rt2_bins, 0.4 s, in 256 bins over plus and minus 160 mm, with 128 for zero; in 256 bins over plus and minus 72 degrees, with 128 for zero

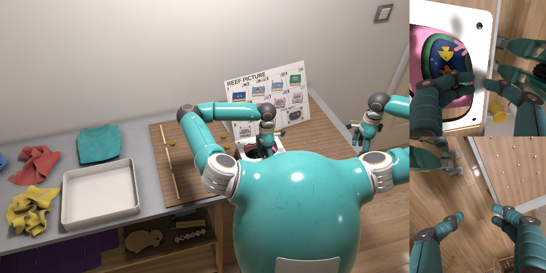R 295 -316 187, -1 1 -100, 99 -13 -1, 49, tips 0 -34 145, 12 32 146, -12 32 146. L 322 40 101, -17 -6 -98, -95 -25 18, 13, tips 0 18 129, 12 -13 131, -12 -12 130. Base. Camera -611 252 1174, 71 3 -71, 1 -100 -4

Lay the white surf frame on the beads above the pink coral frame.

0 128 128 128 128 128 128 156 128 128 128 128 128 128 128 128 128 126 127 117 128 131 128 255 128 128 128 128 128 128 128 128 128 128 128 128
